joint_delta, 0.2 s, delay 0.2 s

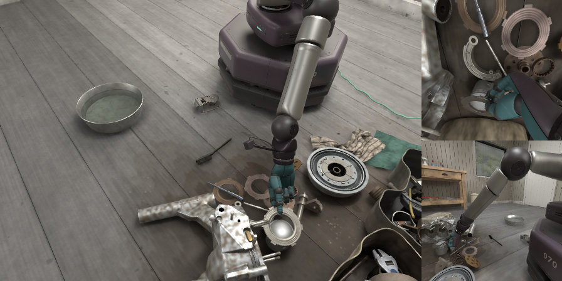R joints -83 86 -29 55 83 19 120, 328 697 90, 27 91 -31, -8 -30 -95, 0, tips 15 39 124, 24 51 126, 6 53 125, -10 40 63, -21 39 57. Torso joints 62. Camera 643 1070 844, -20 -67 -72, -96 29 -1

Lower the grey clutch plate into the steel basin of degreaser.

R488398523631554494396500t502518492i497490496m500490495r500500495l500501496
